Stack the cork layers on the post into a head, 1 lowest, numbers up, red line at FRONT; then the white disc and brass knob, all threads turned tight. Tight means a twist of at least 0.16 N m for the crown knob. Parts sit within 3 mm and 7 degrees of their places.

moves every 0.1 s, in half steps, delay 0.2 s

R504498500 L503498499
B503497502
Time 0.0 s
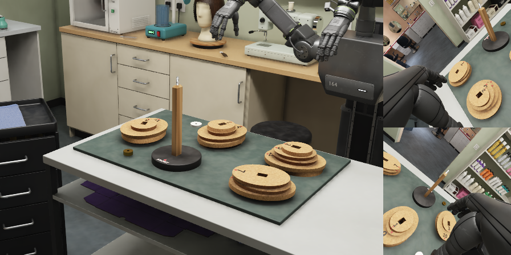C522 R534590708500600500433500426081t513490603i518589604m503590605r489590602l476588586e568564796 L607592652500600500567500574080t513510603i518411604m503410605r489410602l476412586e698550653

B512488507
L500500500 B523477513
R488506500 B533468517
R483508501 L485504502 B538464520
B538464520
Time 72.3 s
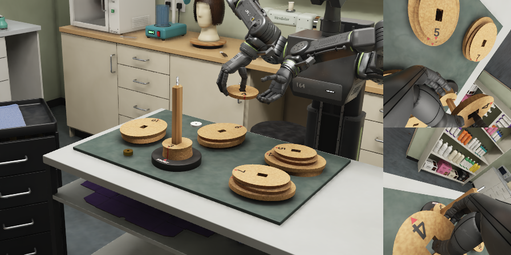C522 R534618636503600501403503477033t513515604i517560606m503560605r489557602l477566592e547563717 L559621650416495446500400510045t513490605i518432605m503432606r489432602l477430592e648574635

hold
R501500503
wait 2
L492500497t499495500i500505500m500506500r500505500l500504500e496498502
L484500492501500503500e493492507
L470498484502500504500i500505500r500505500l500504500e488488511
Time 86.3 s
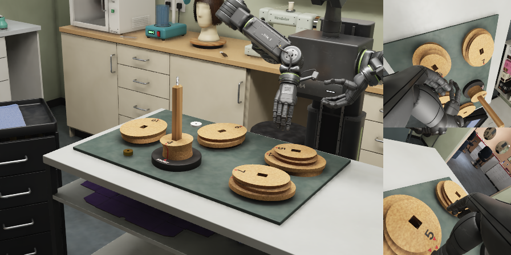C522 R579644640500600502471502404081t513489603i518587605m503589605r489582603l477583588e538572716 L601614622401500512500400500045t513490605i518432605m504432605r490432602l477430592e715603637

Rr502482464l504472462
Rr501497484l501494472
Rr500500495l500500491
Rr500501496l501500496
R506506506l500500498
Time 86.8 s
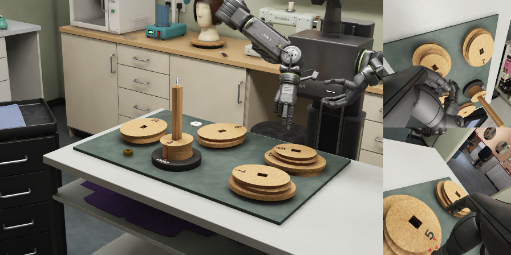C522 R579644640500600502471502404081t513489603i519586605m505589605r492533559l482532553e538572716 L601614622401500512500400500045t513490605i518432605m504432605r490432602l477430592e715603637

R513516510r500500498l500500499
R525536516r500500499l500501499
R538556522
R546572524
R548578525e507550455
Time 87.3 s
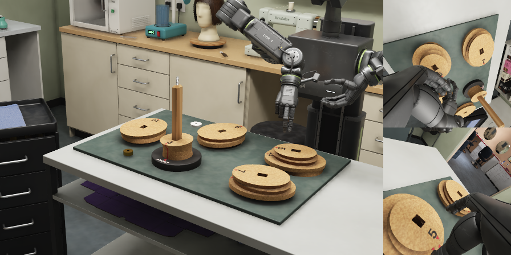C522 R582648642500600502471502404081t513489603i519586605m505589605r492533556l482533550e539573713 L601614622401500512500400500045t513490605i518432605m504432605r490432602l477430592e715603637

R538572522e502556459
R526564514
R515548510
R507536507
R502520504
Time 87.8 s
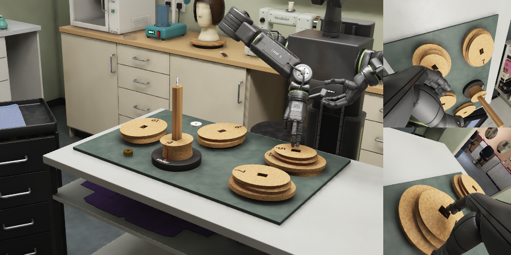C522 R589662645500600502471502404081t513489603i519586605m505589605r492533556l482533550e540582706 L601614622401500512500400500045t513490605i518432605m504432605r490432602l477430592e715603637

R500512504
hold
hold
Ri501504499
hold
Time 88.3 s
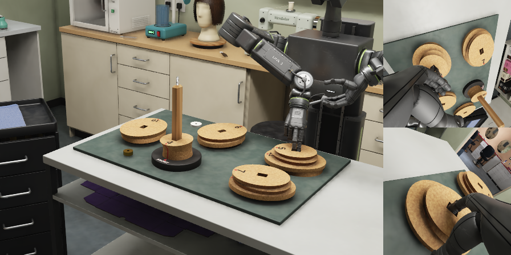C522 R589665646500600501471501404081t513489603i519586605m505589605r492533556l482533550e540584705 L601614622401500512500400500045t513490605i518432605m504432605r490432602l477430592e715603637

hold
Rm498489500
Rm498484501
Rm498484501
Rm499485499
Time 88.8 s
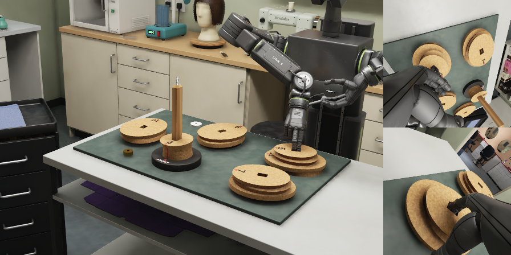C522 R589665646500600502471502404081t513489603i520590604m504581606r492533556l482533550e540585705 L601614622401500512500400500045t513490605i518432605m504432605r490432602l477430592e715603637

Rm499485498
Rm499485498
Rm499485497
Rm499485497
Rm499485496
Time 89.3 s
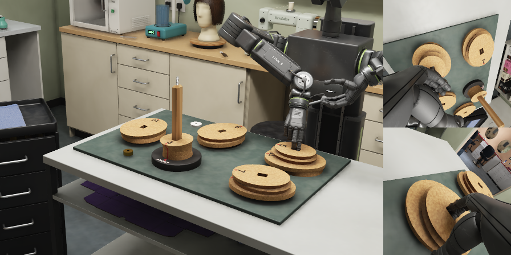C522 R589665645500600501471501404076t513489603i518585606m503570606r492533556l482533550e540585705 L601614622401500512500400500045t513490605i518432605m504432605r490432602l477430592e715603637

Rm500486496
Ri503507498
Rm500490498
Ri503508497m500491498
hold
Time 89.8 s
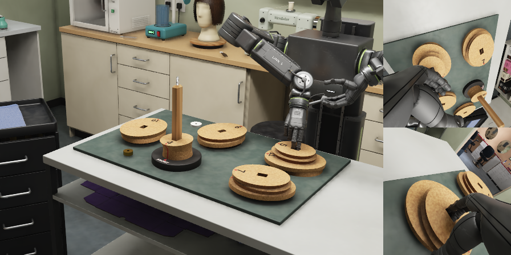C522 R589665645500600501471501404073t513489603i518583606m503567605r492533556l482533550e540584705 L601614622401500512500400500045t513490605i518432605m504432605r490432602l477430592e715603637

R501498503
R501492503
R497484501i503508498
R484468499500492500500m499492498 L496500502500502500500
R467450496500484500500m499493498 L490504501499506502500
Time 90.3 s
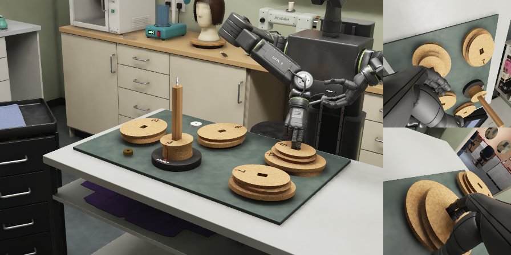C522 R589665645500600501471501404073t513489603i518583606m503567605r492533556l482533550e540584705 L601614622401500512500400500045t513490605i518432605m504432605r490432602l477430592e715603637

R439434492497470501500e452468565 L473518495497516501500
R411422487496456500500e439470587 L449534487496530502500
R384416482496442500500 L419556478495548504500
R367412478496434500500 L391574470496562507500
R362414475493432500500 L376586465495570508500
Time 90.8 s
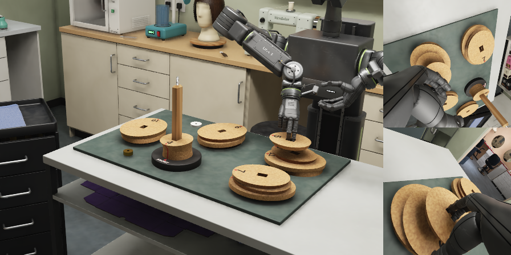C522 R579654644500600501489501401073t513489603i518583606m502567605r492533556l482533550e531579718 L596617620403499523501400501045t513490605i518432605m504432605r490432602l477430592e708603632

R368418477491434499500 L371590464495572511500
R390434483491444499500 L388578472495566511500
R416450490494456499500 L408562480498552511500
R448468496496472500500 L440540491499534506500
Rm500493499 L466522498500520504500
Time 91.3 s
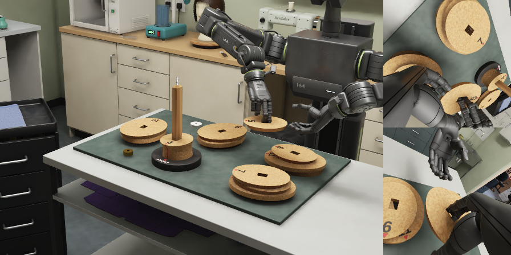C522 R554639638501600498531498405073t513489603i518583606m502567605r492533556l482533550e519586731 L574633614424496564507400502045t513490605i518432605m504432605r490432602l477430592e674610621

L486510500
R499496502
hold
hold
hold
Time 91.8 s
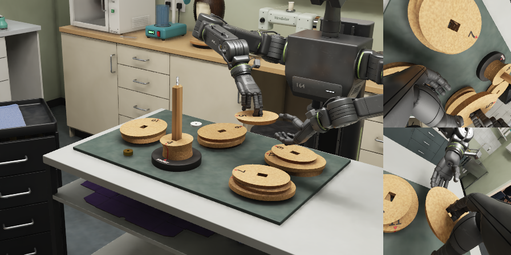C522 R549636638501600496539496408073t513489603i518583606m503567606r492533556l482533550e518589732 L568637613432494573510400501045t513490605i518432605m504432605r490432602l477430592e666613621

hold
hold
hold
R503498502 L503498502
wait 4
L495498508498500499500t500495500i500505500m500505500r500505500l500505500
L488496516497500498500
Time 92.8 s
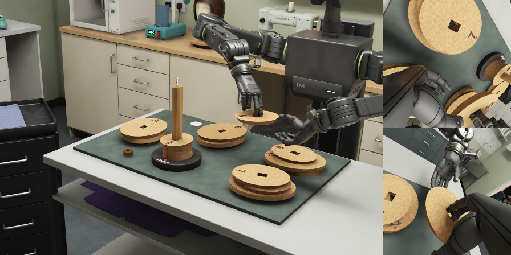C522 R549636638501600496539496408073t513489603i518583606m503567606r492533556l482533550e518589732 L568637613432495573510400502045t513490605i518432605m504432605r490432602l477430592e666613621

L476494530t500495500i500505500m500505500
L468492539496500495500t500496500i500505500m500505500r500504500l500505500
L465492542t500496500i500505500m500505500r500504500l500505500
L469494538t500496500i500505500m500505500r500504500l500505500
L479498527t500496500i500505500m500505500r500504500l500505500e480492502
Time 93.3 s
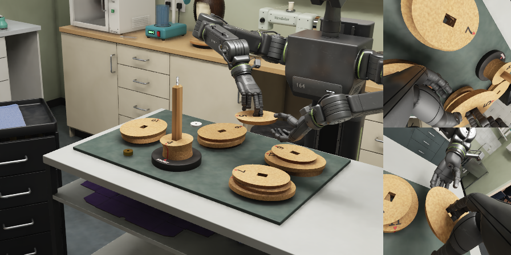C522 R549636638501600496539496408073t513489603i518583606m503567606r492533556l482533550e518589732 L563637618432497573508400504031t513483605i518439605m504439605r490438602l477438592e664611621

L487498518t500495500i500505500m500505500r500504500l500505500
L495498508t500495500i500505500m500505500r500504500l500505500
R502498501 Lt500495500i500505500m500505500r500504500l500505500
Lt500495500i500505500m500505500r500504500l500505500
Lt500495500i500506500m500505500r500504500l500506500
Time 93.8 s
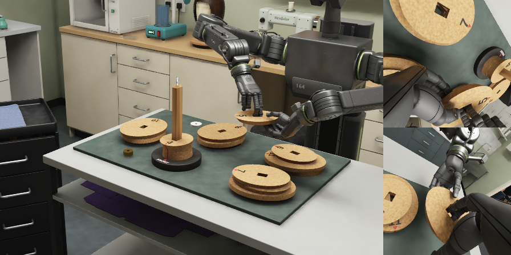C522 R549636638501600496539496408073t513489603i518583606m503567606r492533556l482533550e518589732 L560636621432498573507400504016t513476605i518447605m504448605r490445602l476446592e662610621

Lt500495500i500506500m500505500r500504500l500506500
Lt500495500i500501500m500506500r500504500l501506500
Lt500496499i499503499m500501499r500507500l501505500
Lt500490496i499506497m500502498r500508500
Lt501485494i499509496m500503497
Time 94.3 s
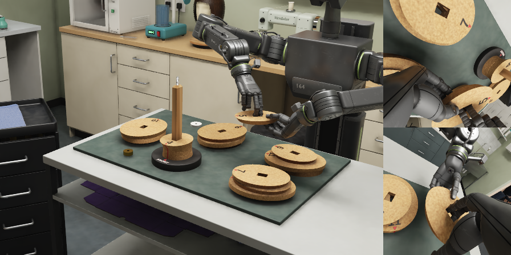C522 R549636637501600496539496408074t513489603i518583606m503568606r492533556l482533550e518589732 L560637621432498573507400504010t513473605i518450606m504451606r490452602l477454592e662610621

Lm500504498r500502499
Lt501485495i500509497r500503499
hold
R502500504i502506498m499494499 Lr500503499
R504500509500510500500i501502500m500498500e502484504
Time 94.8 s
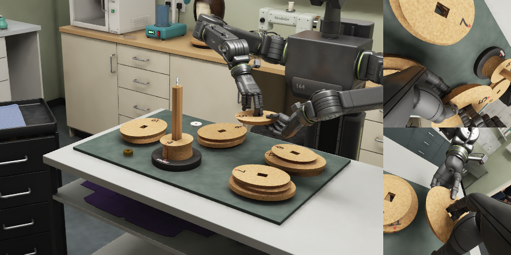C522 R549636637501600496539496408074t513489603i518584606m503568606r492533556l482533550e518589732 L560637621432498573507400504008t513472604i518451605m504451605r489453603l477455592e662610621

R504500517500520500500i500501500m500501500
R505500522500528500500t500498500i500501500m500501500
R504498524500532500500t500497499i500502499m500501499
R504498519500526500500t500497499m500500499
R503500514502518501500m500503499
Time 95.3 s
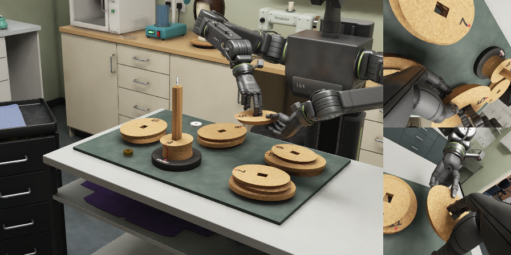C522 R550636640501600496525496403080t513488602i518584606m503575606r492533556l482533550e519584734 L560636622432498573507400504008t513472604i518451606m504451605r489454602l477455592e662610621

Rt500501500i501504499m500509499
Rt500502501i502505499m501515499
R500498504t500502501i502505499m502516499
Ri502503499m502512499
R501498503
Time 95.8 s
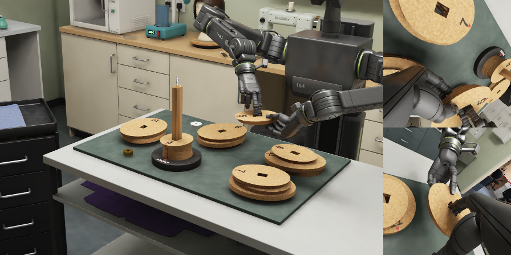C522 R550636641500600497520497402081t513488603i519590604m505591605r492533556l482533550e519582735 L560637621432498573507400504008t513472604i518451605m504452605r489454602l477455592e662610621

Rt500501500i502500500
Rm501502499 Lt500486495r501503498
R502496501i501498501m500501499
R502490501i500498501m500501499
R501480503m500501499
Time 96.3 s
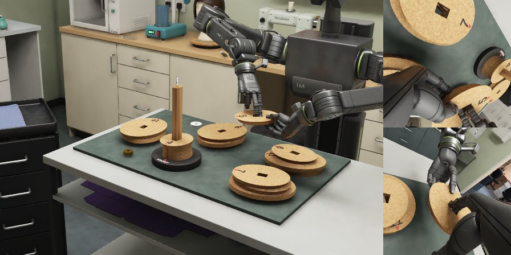C522 R550636641500600497520497402081t513489603i521592603m506593605r492533556l482533550e519582735 L560636621432498573507400504008t513472604i518451605m504452605r490454602l477455592e662610621

R501472506i499498501m500500499
R496464510500504500500m500499500
R491458518500508500500m500498501 Lt499486495r500501499
R477454540500520500500m499497501e501472540 L501496503
R461454563500532500500e496468566 L495490504499496502500
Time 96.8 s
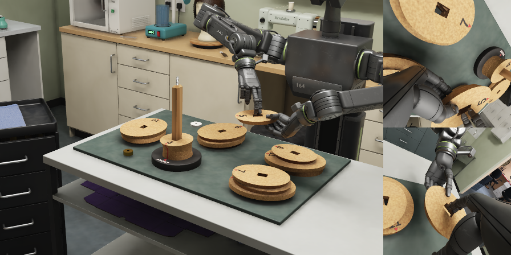C522 R550630642500600497518497402081t513489603i520589604m506592604r492533556l482533550e519580737 L560636621432498573507400504008t513472604i518451605m504452605r490454602l477455592e662610621

R440458592502548501500e494468596 L482474510499490502500
R425460616503562499500e494476614 L466454517501480503500
R413462632503570499500e496486627 L444426526502468501500
R409462639503574499500e498498628 L426402532501458503500
R411464635503574499500e501508619 L412384539501450503500
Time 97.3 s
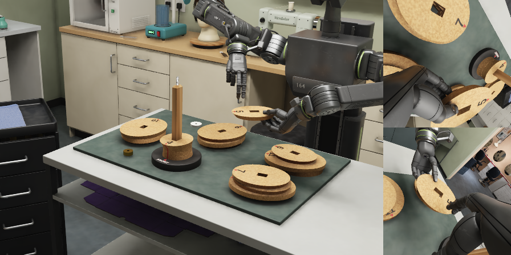C522 R536621662500600497480497402081t513489603i520589604m505590605r492533556l482533550e518575756 L553629623424497565507400504008t513472604i518451605m504452605r490453601l477455592e661606622

R420468624504568498500e502516603 L402376543501446503500
R435474601506556499500 L394384545502444504500
R452480576504542500500 L385398548502442504500
R470488547504526500500 L371424551501440506500
L363448553500442504500
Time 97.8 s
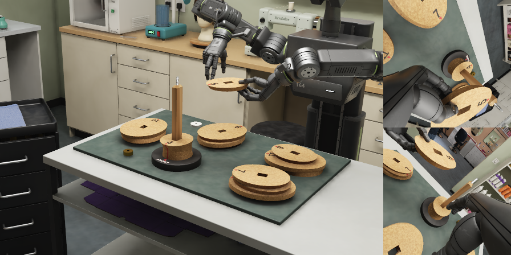C522 R521616683500600499443499418081t513489603i520589604m505590605r492533556l482533550e518577777 L532607630406496533506400506008t513472604i518451605m504452605r490453601l477455592e651587628

R495496511502506501500 L366470553500446504500
L376484547500452504500
L403492538498462503500
L433494529498472503500e421492578
L462496516
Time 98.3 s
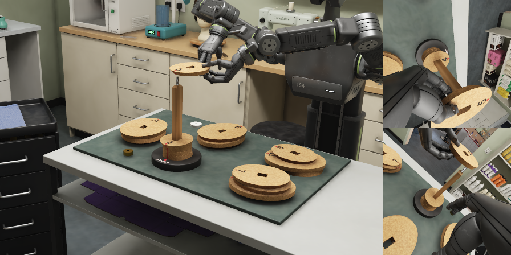C522 R520616686500600500440500420081t513489603i520589604m505590605r492533556l482533550e518578779 L506602638400494500506401508008t513472604i518451605m504452605r490453601l477455592e627572648

hold
R503498499 L496498502
hold
hold
hold
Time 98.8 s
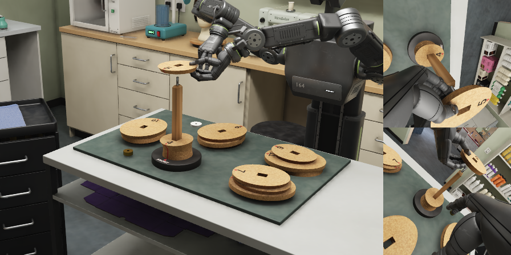C522 R520615685500600500440500420081t513489603i520589604m505590605r492533556l482533550e518578779 L503602639400493495506401509008t513472604i518451605m504452605r490453601l477455592e621572654

hold
hold
R506498499 L506500499
L507500497
R506498499
L506498499
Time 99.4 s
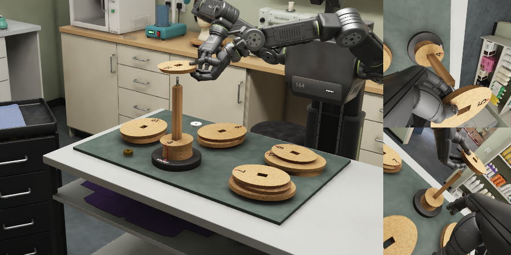C522 R520615685500600500440500420081t513489603i520589604m505590605r492533556l482533550e518578779 L503602639400493495506401509008t513472604i518451605m504452605r490453601l477455592e621572654

hold
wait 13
Le499516487
Le500526477
L504498500e503534469
Le502536471
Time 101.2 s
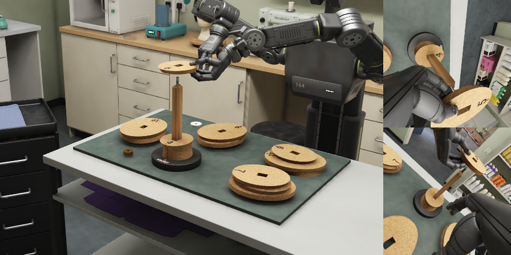C522 R520615685500600500440500420081t513489603i520589604m505590605r492533556l482533550e518578778 L503602639400493495506401509008t513472604i518451605m504452605r490453601l477455592e621573652

hold
hold
hold
hold
hold
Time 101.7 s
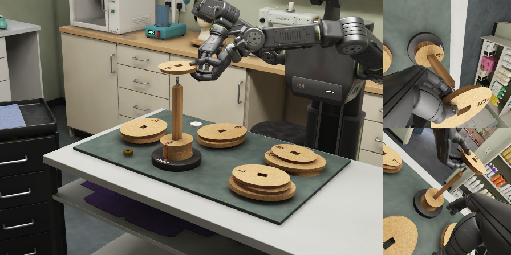C522 R520615685500600500440500420081t513489603i520589604m505590605r492533556l482533550e518578778 L503602639400493495506401509008t513472604i518451605m504452605r490453601l477455592e622577649

hold
L504504500
L504510500500498500500
L502522501500496500500
L502532501e490514496
L501542503500494500500e490522494
L501548503500494500500e489528491
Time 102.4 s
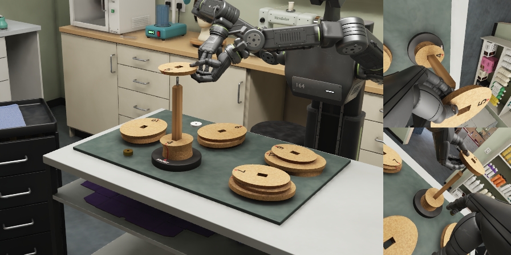C522 R520615685500600500440500420081t513489603i520589604m505590605r492533556l482533550e518578778 L503605639400493494506401509008t513472604i518451605m504452605r490453601l477455592e621577649

L502544501500494500500e489528491
L502536501e490524494
L502522501e492520495
L503512502501498498500e494518494
L503504502
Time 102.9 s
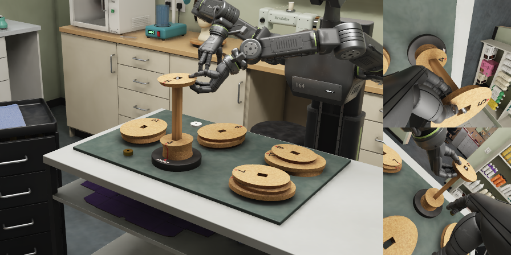C522 R520615685500600500440500420081t513489603i520589604m505590605r492533556l482533550e518578778 L502613639401494491505401509008t513472604i518451605m504452605r490453601l477455592e620581647

hold
hold
hold
Lt501486495i498510496m500502499
hold
hold
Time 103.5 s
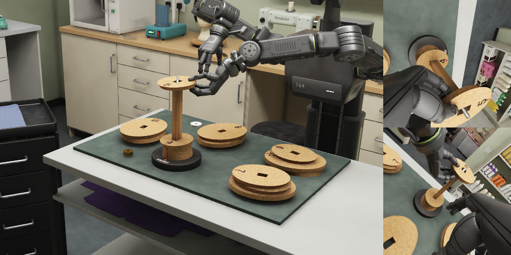C522 R520615685500600500440500420081t513489603i520589604m505590605r492533556l482533550e518578778 L502614639401495490505401509008t513472604i518451605m504452605r490453601l477455592e620583647

Li500509497
hold
hold
Lt500489497i500508498
R504496500 L502500501t500496499i500503499m500501500r500501500
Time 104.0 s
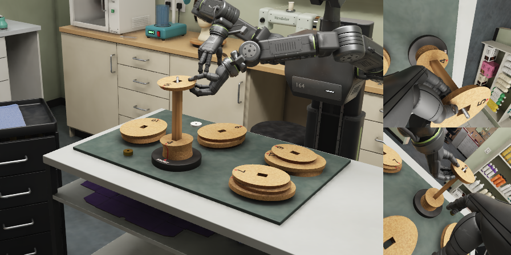C522 R520615685500600500440500420081t513489603i520589604m505590605r492533556l482533550e518578778 L502614639401495490505401509008t513472604i517451606m503451605r490453601l477455592e620583647

L502502501t500501500i499500500m500499500r500499500
L502504501t500501500i499499500l500498500e496516495
L500510500t500501500i500498500m500498500r500498500l500497500e495522492
L500518500t500502500i500497500m500497500r500497500l500496500e496526491
L501536498499500502500t500504500i500494500m500494500r500493500l500494500
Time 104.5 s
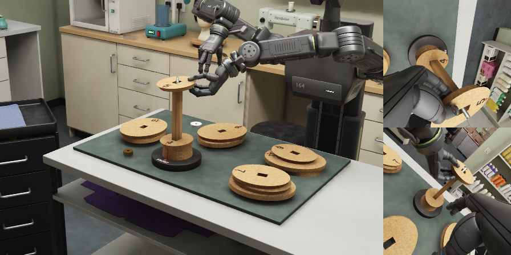C522 R520615685500600500440500420081t513489603i520589604m505590605r492533556l482533550e519578778 L502615639401495490504401509012t513475605i517449606m503450605r490452601l477454592e620584646

L503558499t500510500i500489500m500489500r500491500l500485500
L504582500t500514500i500485499m500486500r500487501l500481500e491544487
L506600501i501488499m500487500r500489501l500485500e491558485
L508610503501500498500m500492500r500489500l500490499e488566485
L509610501501500494500r500493500
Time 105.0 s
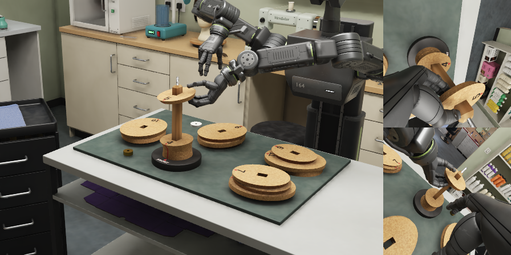C522 R520615685500600500440500420081t513489603i520589604m505590605r492533556l482533550e518578778 L501625639401494490505401510036t513485605i517436605m503437605r489440602l477437592e618591644

L511596502503500483500e485554498
L512576503504500472500l500499500e483546504
R506500501 L518554504506500461500e485540505
R513504499 L525534506506500452500i500501500e484542507
R535510493 L538520507507500455500e494532499
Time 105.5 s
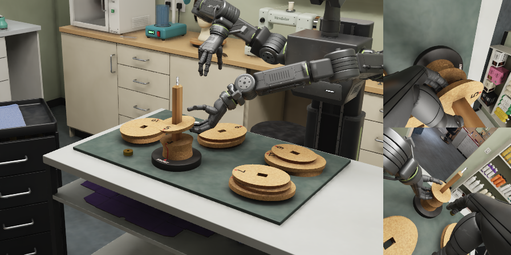C522 R520615685500600500440500420081t513489603i520589604m505590605r492533556l482533550e518578778 L503646639401507490492401508046t513490605i518431605m503432605r489431602l477430591e616601643

R561518486500502500500 L552508507507502462500e510512487
R596528478 L574494502e540484466
R626536473500504500500 L598480495504504490500e575472443
R647544469501504498500 L623464485502506504500e609462427
R658548467501504498500e544428388 L641454478503508511500
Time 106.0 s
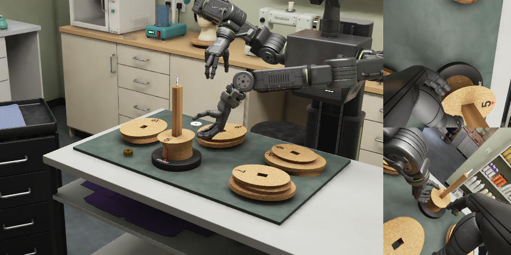C522 R533619682500600500439500421081t513489603i520589604m505590605r492533556l482533550e520573772 L514648639405530491470405504045t513490605i518432605m503432605r489431602l477430592e621602639

R658552462501504498500e557430368 L653444471502510515500
R654556454501504498500e568438354 L658438469502510515500
R638560438501506498500e575458339 L661436466502510515500
R622564418e579482332 L662434467504512517500
R602568397499504497500e579508332 L661434466504512517500
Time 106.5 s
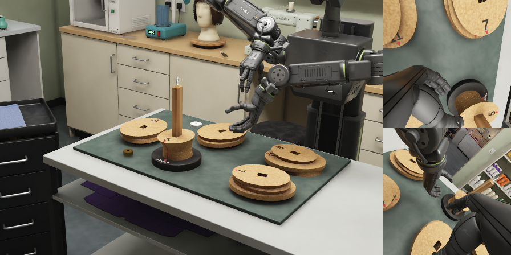C522 R560629675500600501437500422081t513489603i520589604m505590605r492533556l482533550e532559746 L539639635403522497477403504045t513490605i518432605m503432605r489431602l477430592e652595625

R586570382499504497500e576528340 L661434466504512517500
R569566385499504497500e570542362 L661434466503512518500
R555558397 L659434468504512519500
R538542425498502499500 L656436470506512518500
R524526451 L647438472506512518500
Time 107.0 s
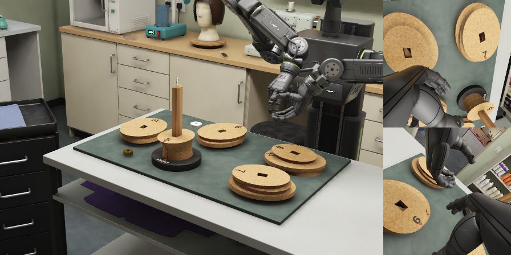C522 R580643652501600502434502425081t513489603i520589604m505590605r492533556l482533550e547563717 L575625627401510505490401503045t513490605i518432605m503432605r489431602l477430592e689598625

R510512473 L628446476505510515500
L602456481503508511500
R499502497 L568468489502506508500
L539480494
hold
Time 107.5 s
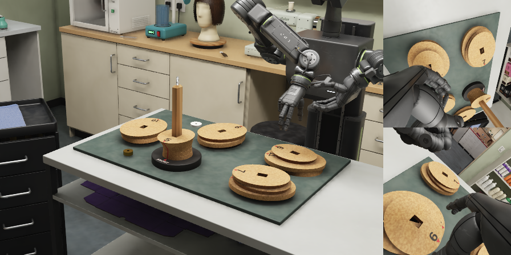C522 R583647646501600502434502425081t513489603i520589604m505590605r492533556l482533550e550567710 L599615622401501512499400501045t513490605i518432605m503432605r489431602l477430592e713605635

hold
L503498502
hold
hold
hold
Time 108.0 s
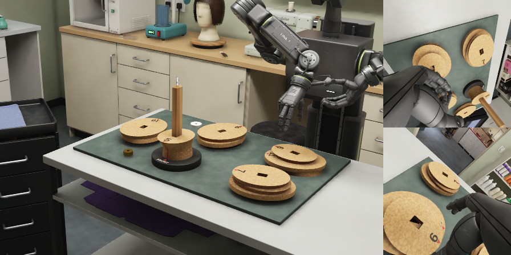C522 R583647645501600502434502425081t513489603i520589604m505590605r492533556l482533550e550567710 L601614621401500513500400500045t513490605i518432605m503432605r489431602l477430592e715606636

hold
hold
R498498503 L497498505
R494498506 L496498507
hold
L497498505
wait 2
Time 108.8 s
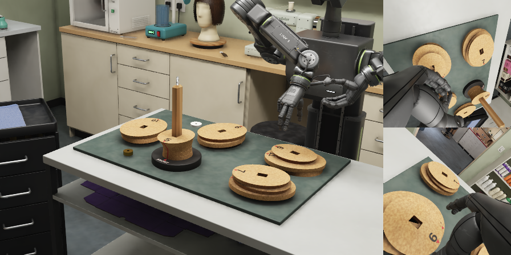C522 R582647646501600501434502425081t513489603i520589604m505590605r492533556l482533550e550567711 L601614622401500512500400500045t513490605i518432605m503432605r489431602l477430592e714606636

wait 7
R508508503
R515520502
R531540503
R543556503e523536455
R552572504e516562444
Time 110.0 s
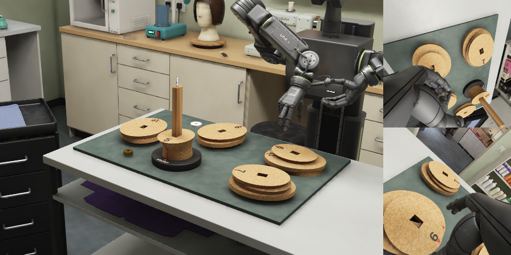C522 R584649646501600502434502425081t513489603i520589604m505590605r492533556l482533550e551568709 L601614622401500512500400500045t513490605i518432605m503432605r489431602l477430592e714606636

R553578502e507584440
R541574502e495592447
R528562504e489584460
R516546505e488568474
R507534504e489552484
